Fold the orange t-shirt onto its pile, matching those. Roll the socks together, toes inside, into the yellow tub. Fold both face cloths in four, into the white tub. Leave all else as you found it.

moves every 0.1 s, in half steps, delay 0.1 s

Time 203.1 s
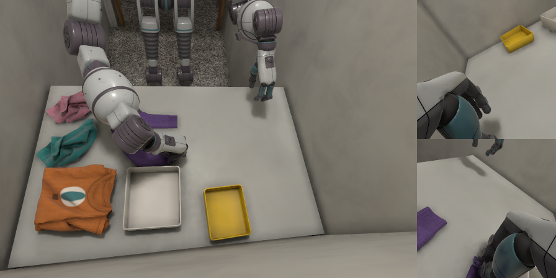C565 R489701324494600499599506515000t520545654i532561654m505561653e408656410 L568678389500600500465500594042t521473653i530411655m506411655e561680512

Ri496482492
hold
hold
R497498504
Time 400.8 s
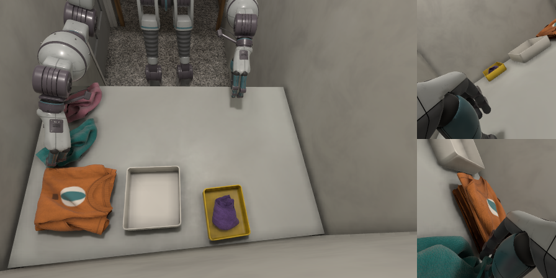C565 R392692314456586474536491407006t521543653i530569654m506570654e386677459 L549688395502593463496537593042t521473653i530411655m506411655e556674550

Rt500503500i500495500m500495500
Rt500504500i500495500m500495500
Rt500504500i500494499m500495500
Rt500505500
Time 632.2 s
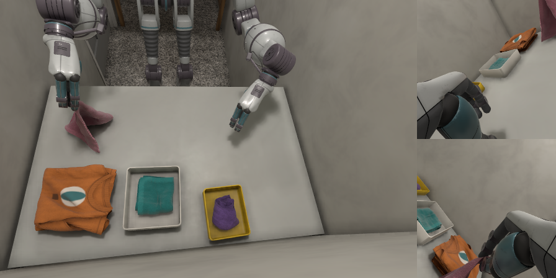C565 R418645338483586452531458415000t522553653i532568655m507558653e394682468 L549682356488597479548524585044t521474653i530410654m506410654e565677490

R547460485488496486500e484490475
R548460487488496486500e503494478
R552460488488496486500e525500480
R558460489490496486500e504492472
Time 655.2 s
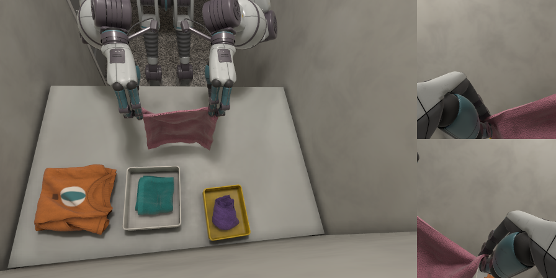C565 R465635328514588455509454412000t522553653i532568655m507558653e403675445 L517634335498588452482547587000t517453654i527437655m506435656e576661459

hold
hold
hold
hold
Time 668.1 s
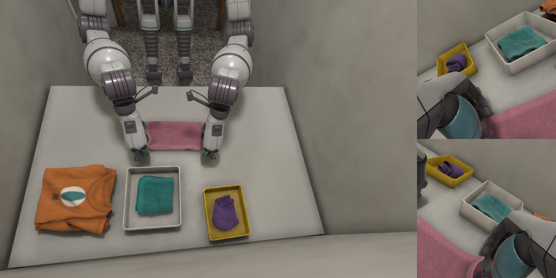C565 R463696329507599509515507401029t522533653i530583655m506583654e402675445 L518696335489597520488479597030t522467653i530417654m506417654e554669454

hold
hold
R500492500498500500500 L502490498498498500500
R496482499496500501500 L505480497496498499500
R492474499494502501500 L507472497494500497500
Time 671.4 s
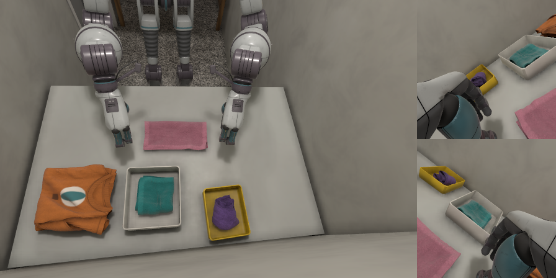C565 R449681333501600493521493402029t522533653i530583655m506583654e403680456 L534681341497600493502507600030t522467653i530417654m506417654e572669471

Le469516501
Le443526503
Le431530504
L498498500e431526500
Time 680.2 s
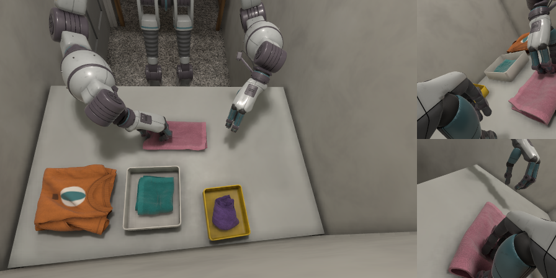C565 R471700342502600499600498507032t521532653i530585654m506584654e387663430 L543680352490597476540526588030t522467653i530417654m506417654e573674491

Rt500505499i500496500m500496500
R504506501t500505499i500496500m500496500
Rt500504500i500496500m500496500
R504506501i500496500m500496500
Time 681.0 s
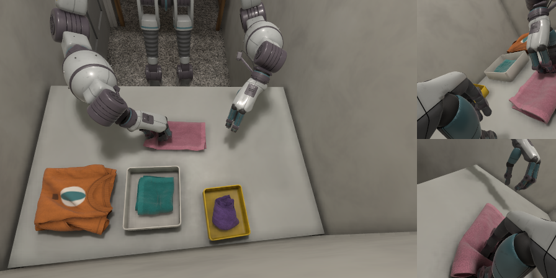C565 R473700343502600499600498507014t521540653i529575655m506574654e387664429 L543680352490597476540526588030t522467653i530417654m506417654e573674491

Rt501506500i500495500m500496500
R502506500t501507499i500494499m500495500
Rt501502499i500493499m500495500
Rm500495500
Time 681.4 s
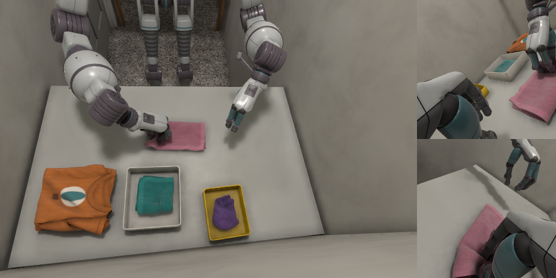C565 R474700343502600499600498507008t521542654i529571655m506571655e388664429 L543680352490597476540526588030t522467653i530417654m506417654e573674491

Ri500499500m500494500
Rm500494500
Rm500496499
Rt501513497i500492498m501496498
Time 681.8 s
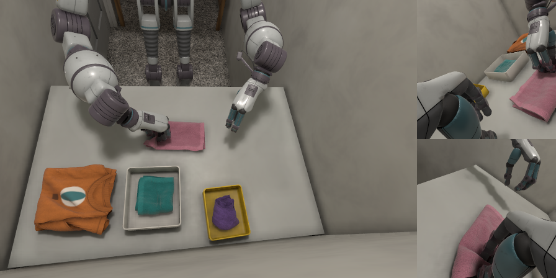C565 R474700343502600499600498507007t521540654i529569655m505566656e388664429 L543680352490597476540526588030t522467653i530417654m506417654e573674491

R496508499502500500500t502523493i500485495m501493496
Rt503530489i499481492m501491495
Rt503530489i499482492m501490495
hold
hold
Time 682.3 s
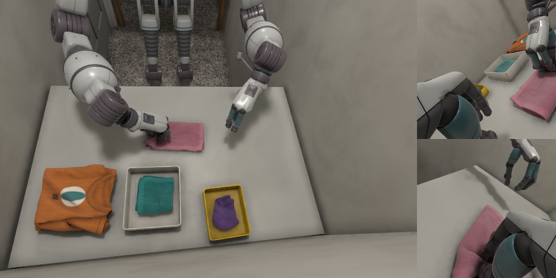C565 R474700343502600500600498507003t521542653i529566655m506565655e388664429 L543679352490597476540526588030t522467653i530417654m506417654e573674491

R500502500m500490495
R500496502i499482492
R502490500
R502482500 L500500500
R504474499
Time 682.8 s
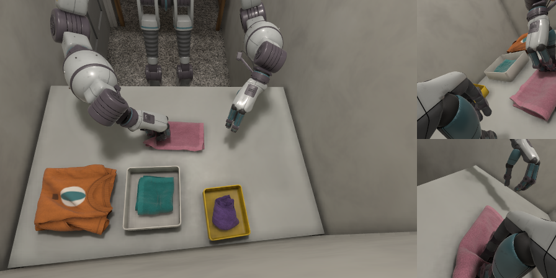C565 R474699343502600500600498507003t520542653i528566655m506565655e388663429 L543680352490597476540526588030t522467653i530417654m506417654e573674491

R504472499
R506470499
R504472499
R504474501
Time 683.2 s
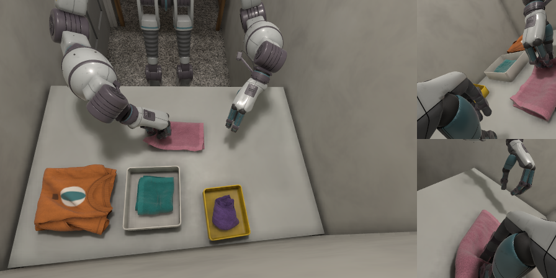C565 R475693343502600500600498507003t520542653i528566654m506565655e388662427 L543679352490597476540526588030t522467653i530417654m506417654e573674491

R504478501
R504482501
R502486498
hold
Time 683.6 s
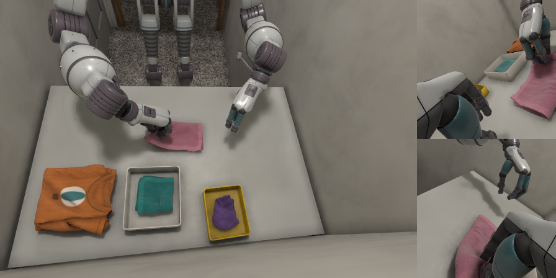C565 R475688343502600500600498507003t520542653i528566654m506565655e388661426 L543680352490597476540526588030t522467653i530417654m506417654e573674491

R500498500
hold
hold
R502492500500500498500
R506482499500502498500
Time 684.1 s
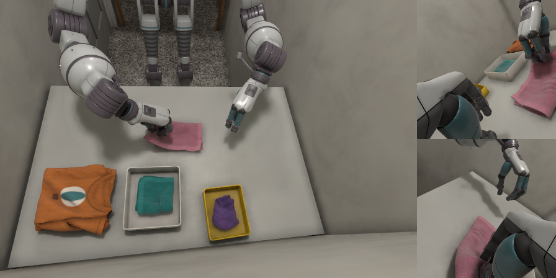C565 R476687343502600500600498507003t520542653i528566654m506565655e388661425 L543680352490597476540526588030t522467653i530417654m506417654e573674491

R510476500500504498500
R510476500501504496500
R510476500499504496500
R508474499499504496500e510504500
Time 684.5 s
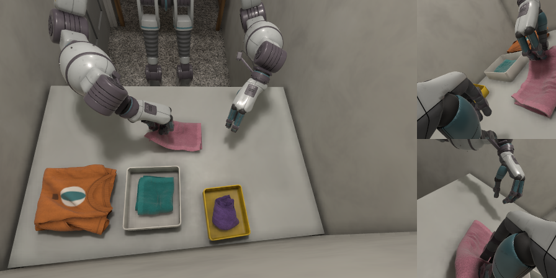C565 R477683342503600500600497505003t520542653i528566654m506565655e389661424 L543680352490597476540526588030t522467653i530417654m506417654e573674491

R510472500501504496500
R510472500501504496500
R510468498501506496500
R510468498501506496500
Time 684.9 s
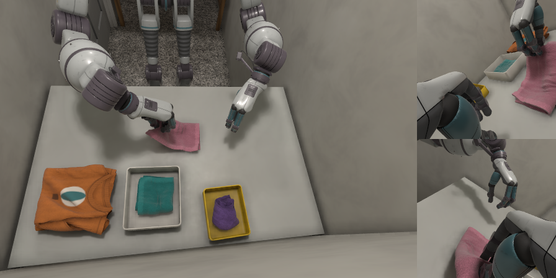C565 R479677342506600500600494503003t520542653i528566655m506565655e390661424 L543680352490597476540526588030t522467653i530417654m506417654e573674491

R510468498501506494500
R509466495499506494500
R507466495499506494500
R507464495499508494500
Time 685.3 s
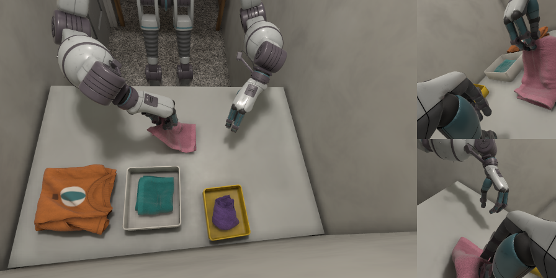C565 R481671342510600500600490498003t520542653i528566655m506565655e391661423 L543680352490597476540526588030t522467653i530417654m506417654e573674491

R505464495501510494500
R501464492499514494500
R497462491499520494500
R495462491499526494500
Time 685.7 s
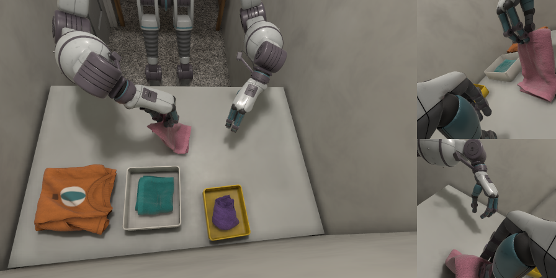C565 R483664341513599499599487493003t519542653i528566655m506565655e392660423 L543680352490597476540526588030t522467653i530417654m506417654e573674491

R494460489497530493500
R494462487497532493500
R492462485497532493500e508512515
R491462482497532493500
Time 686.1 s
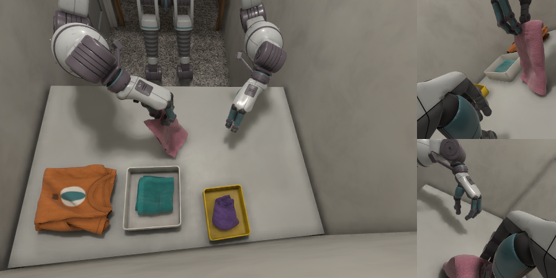C565 R482656338517598495595482475003t519543653i528566654m506566655e391662425 L543680352490597476540526588030t522467653i530417654m506417654e573674491

R491468482497532493500
R488474484497534493500
R490480486497534493500
R492482487497534495500
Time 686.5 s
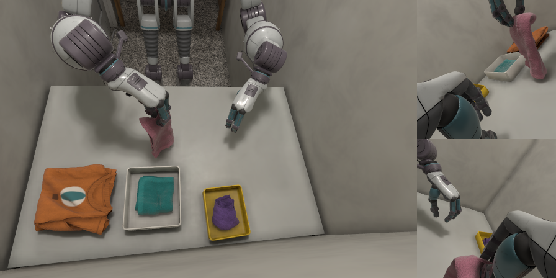C565 R479648334520597488584477451003t518543653i528566654m506566656e393664428 L543680352490597476540526588030t522467653i530417654m506417654e573674491

R494488487496532497500
R494492487498534500500
R494494489500534500500
R496492489500532500500
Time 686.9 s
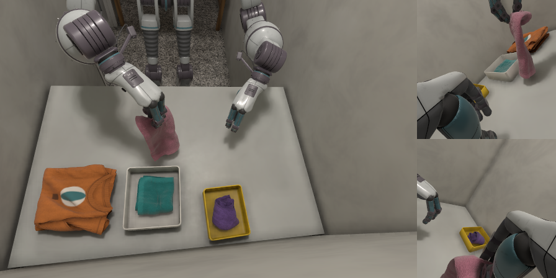C565 R478646331519597483570474433003t517543653i528566654m506566656e396667431 L543680352490597476540526588030t522467653i530417654m506417654e573674491

R496492489498530502500
R496494489498530502500m501488494e531510507
R496494489500530502500t508529490e530508504
R493496491500528502500e509500497
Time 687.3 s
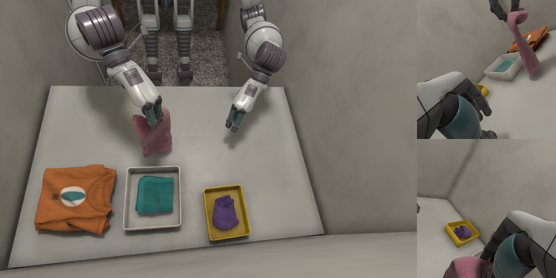C565 R476644328515597479553474420003t516543653i528565654m506567656e401669432 L543680352490597476540526588030t522467653i530417654m506417654e573674491

R495496491500526502500e487492490
R495498491498524500500e493494491
R495496491498524500500i501483493
R497498493500522500500
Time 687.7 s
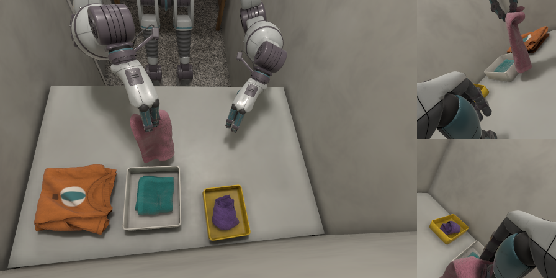C565 R475643326510597476537474411003t515543653i528565654m506567656e402668431 L543680352490597476540526588030t522467653i530417654m506417654e573674491

R497496493500520502500e513496494
R497498493500518502500e500492490
R495498493500518500500m501487494e492490489
R497502495500518500500e494492489
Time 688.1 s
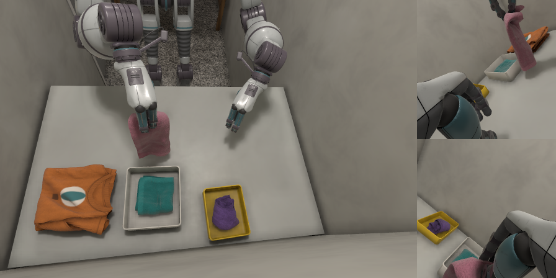C565 R474643325506597475524474406002t515543653i528564654m506567656e404668430 L544679352490597476540526588030t522467653i530417654m506417654e573674491

R497498495498516500500
R499500496500514502500t509530489i500484493
R499500496500512502500
R499498496500512500500i501484493
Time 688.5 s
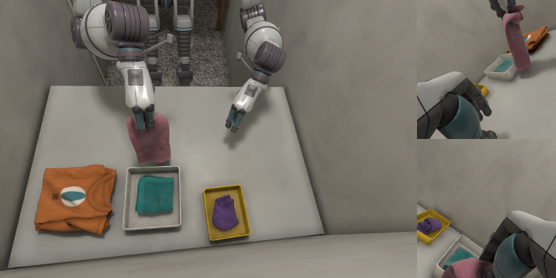C565 R473643324504597474514474405002t515543653i528563654m507567656e404667429 L543680352490597476540526588030t522467653i530417654m506417654e573674491

R497500495500512500500e503496492
R497500495500512500500e492492487
hold
hold
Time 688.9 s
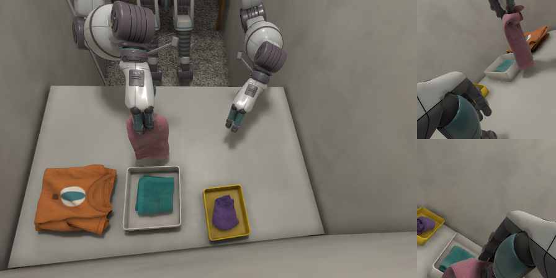C565 R473643323501597474505474404002t515542653i530563654m507567656e405666427 L543680352490597476540526588030t522467653i530417654m506417654e573674491

hold
hold
hold
hold
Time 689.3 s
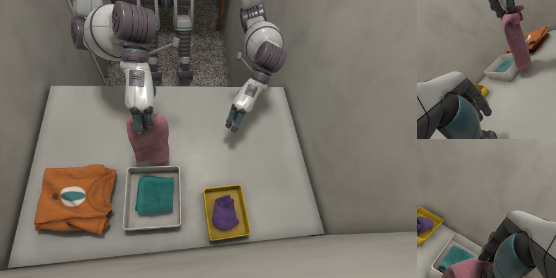C565 R473643323501597474504474403002t515542653i530563654m507567656e405666427 L543680352490597476540526588030t522467653i530417654m506417654e573674491

hold
hold
hold
hold
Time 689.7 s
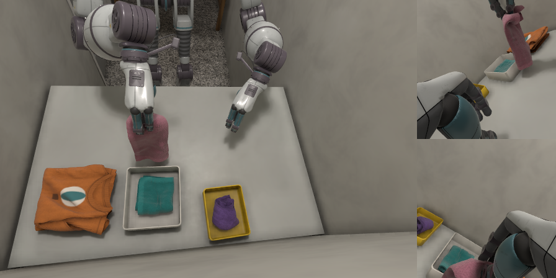C565 R473643323501597474504474403002t515542653i530563654m507567656e405666427 L543680352490597476540526588030t522467653i530417654m506417654e573674491

hold
hold
hold
hold
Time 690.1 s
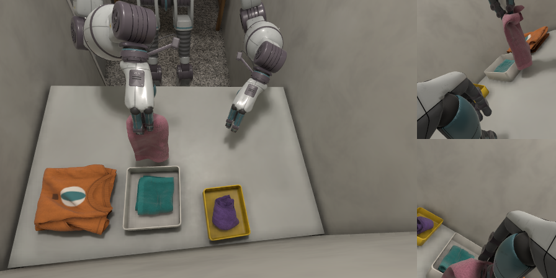C565 R473643323501597474504474403002t515542653i530563654m507567656e405666427 L543680352490597476540526588030t522467653i530417654m506417654e573674491

hold
hold
hold
hold
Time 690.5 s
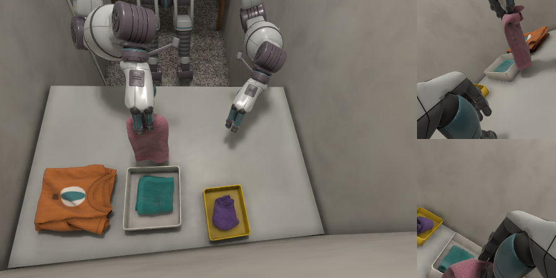C565 R473643323501597474504474403002t515542653i530563654m507567656e405666427 L543680352490597476540526588030t522467653i530417654m506417654e573674491

hold
hold
hold
hold
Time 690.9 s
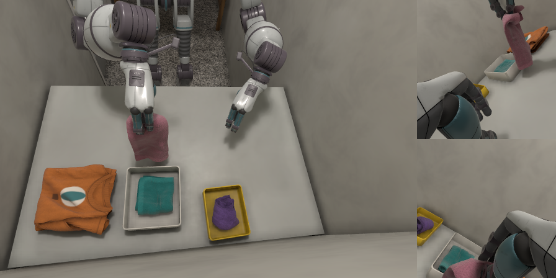C565 R473643323501597474504474403002t515542653i530563654m507567656e405666427 L543680352490597476540526588030t522467653i530417654m506417654e573674491

hold
hold
hold
hold
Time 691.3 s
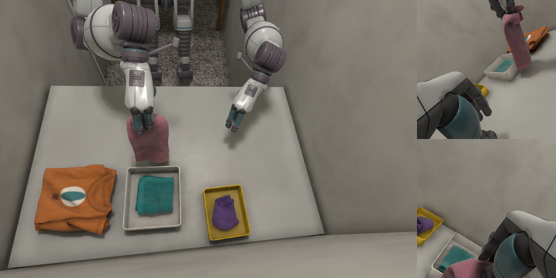C565 R473643323501597474504474403002t515542653i530563654m507567656e405666427 L543680352490597476540526588030t522467653i530417654m506417654e573674491

hold
hold
hold
hold
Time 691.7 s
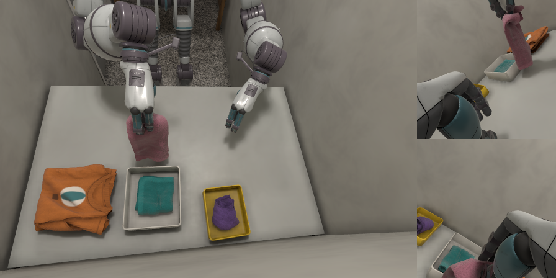C565 R473643323501597474504474403002t515542653i530563654m507567656e405666427 L543680352490597476540526588030t522467653i530417654m506417654e573674491

hold
hold
hold
hold
R503502494
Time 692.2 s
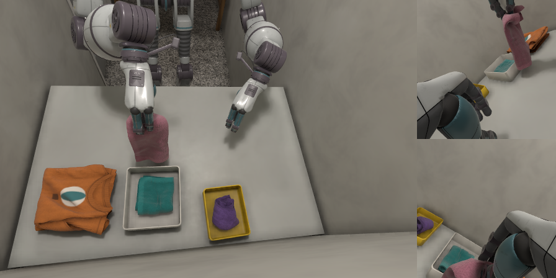C565 R473643323501597474504474403002t515542653i530563654m507567656e405666427 L543680352490597476540526588030t522467653i530417654m506417654e573674491

R506504489
R509508483502500500500
R509508481
R507508479502500500500
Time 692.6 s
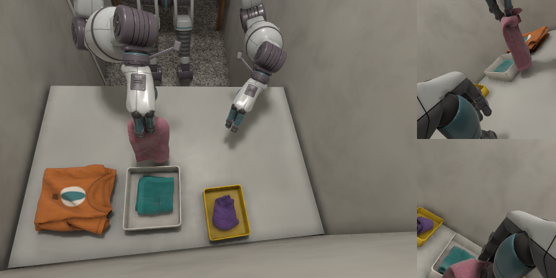C565 R474644320501597475504475403002t515542653i530563654m507567656e406665426 L543680352490597476540526588030t522467653i530417654m506417654e573674491

R507508479502500500500
R508510475e489482478
R508512471502500500500e474472470
R505512466502500500500e482474469
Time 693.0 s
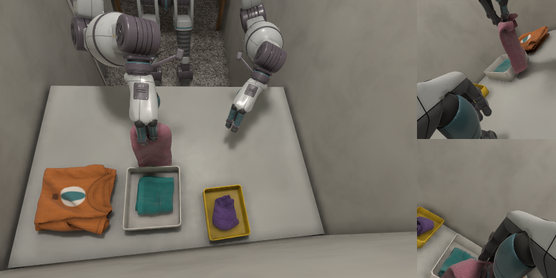C565 R476646317501597476504476403002t515542653i530562654m507567656e407663423 L543680352490597476540526588030t522467653i530417654m506417654e573674491

R506512462504500499500e502482476
R506514460e511486479
R507508456502500498500
R507510455504500501500
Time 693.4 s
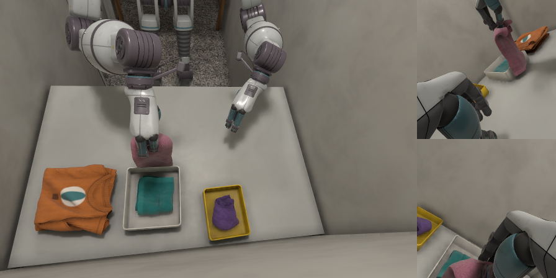C565 R477648308501598479504479402002t515542653i530562654m507567656e406659417 L543679352490597476540526588030t522467653i530417654m506417654e573674491

R503512452504500501500
R505512450502500500500
R505514452502500500500e499472469
R505514456502500500500e483464465
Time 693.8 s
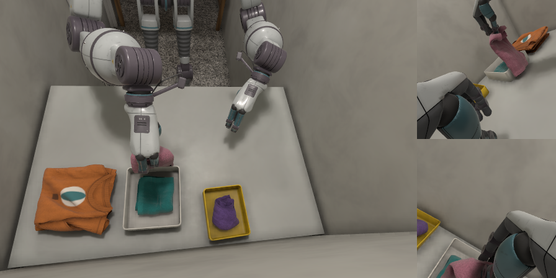C565 R478651298501598482504482402002t515542653i530562654m507567656e409655412 L543680352490597476540526588030t522467653i530417654m506417654e573674491

R500514458502500498500e486468470
R502518462502500498500
R501520464
R503518468502500500500
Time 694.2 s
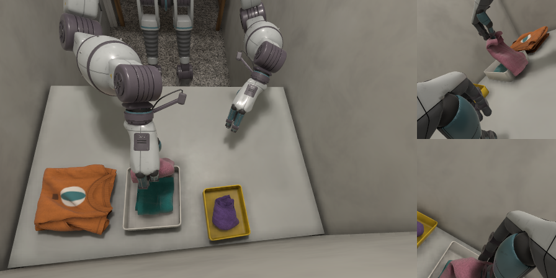C565 R479654291501599484504484401002t515542653i530562654m507567656e408649406 L543680352490597476540526588030t522467653i530417654m506417654e573674491

R503516470
R502516474
R501518478
R501514480500500500500e500488490
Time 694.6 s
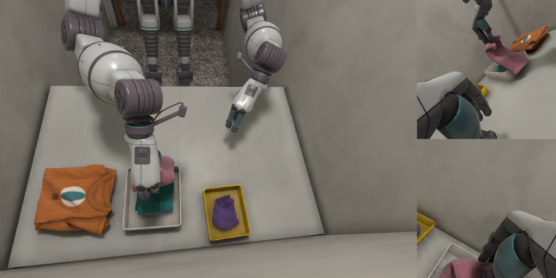C565 R479658284500599485504485401002t515542653i530562654m507567656e411647404 L543680352490597476540526588030t522467653i530417654m506417654e573674491

R501512482e492482485
R500510484e488480484
R500512488502500500500e490486488
Re493490491
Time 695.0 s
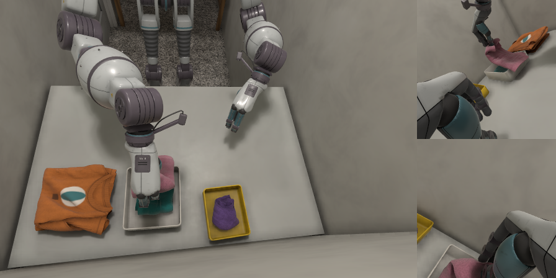C565 R480661280500599486504486401002t515542653i530562654m507567656e410644402 L543680352490597476540526588030t522467653i530417654m506417654e573674491

R501500496
hold
hold
hold
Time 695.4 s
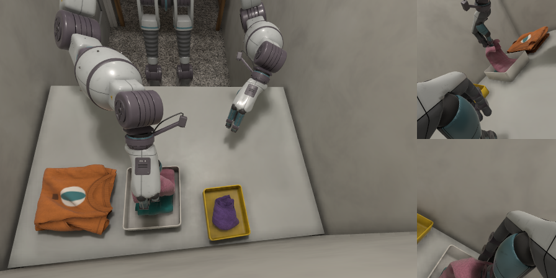C565 R480661279500599486504486401002t515542653i530562654m507567656e409642400 L543680352490597476540526588030t522467653i530417654m506417654e573674491

hold
hold
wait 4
R499504496
R500510490
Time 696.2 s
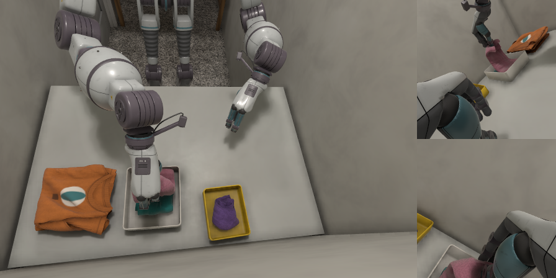C565 R480661279500599486504486401002t515542653i530562654m507567656e409642400 L543680352490597476540526588030t522467653i530417654m506417654e573674491

R500514484
R501514482
R501518480
R501522480
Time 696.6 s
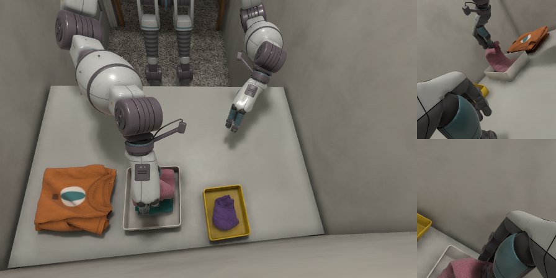C565 R480664276500599487504487401002t515542653i530562654m507567656e411641400 L543680352490597476540526588030t522467653i530417654m506417654e573674491

R501526478
R501528478
R501532482
R500534486
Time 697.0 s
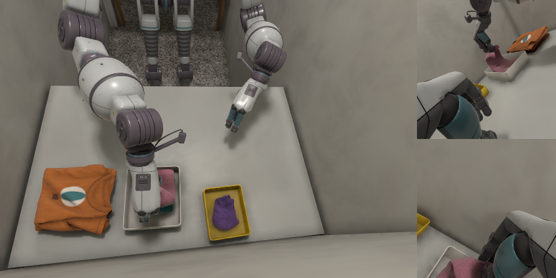C565 R480670272500599487504487401002t515542653i530562654m507567656e413640398 L543680352490597476540526588030t522467653i530417654m506417654e573674491

R501532490498500500500
R501530492496500499500
R501528496496500499500
R500524498496500499500
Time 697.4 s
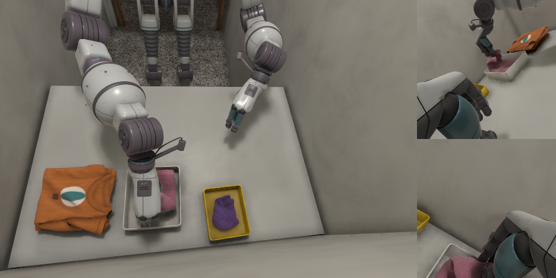C565 R480676270500599485504485401002t515542653i530562654m507567656e415641399 L543680352490597476540526588030t522467653i530417654m506417654e573674491

R500518498496500499500
R500516498496500499500
R500510500
hold
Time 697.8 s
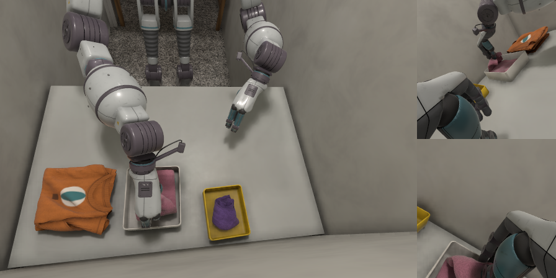C565 R480680269501598483504483402002t515542653i530562654m507567656e415643400 L543680352490597476540526588030t522467653i530417654m506417654e573674491

hold
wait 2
R499500504504500501500
R500500510506500501500
R502498514508500499500
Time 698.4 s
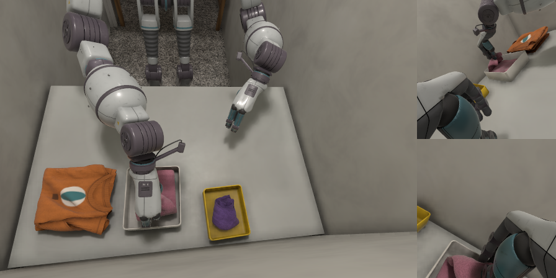C565 R480680269501598483504483402002t515542653i530562654m507567656e415643400 L543680352490597476540526588030t522467653i530417654m506417654e573674491

R501500518510498500500
R501498522514498500500
R502500527516498502500
R502502529514498502500m500487493
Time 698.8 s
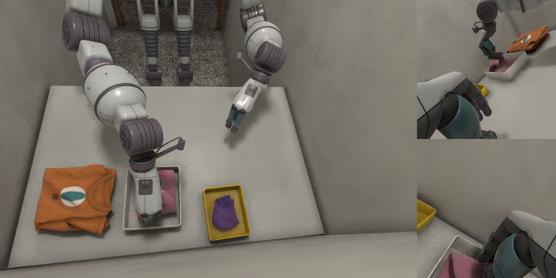C565 R480680273501600490505490401002t515542653i530562654m507567656e415643400 L543680352490597476540526588030t522467653i530417654m506417654e573674491

R501504531514498500500
R499508530512498500500
R500510526512498500500
R499512522510500501500e494500501
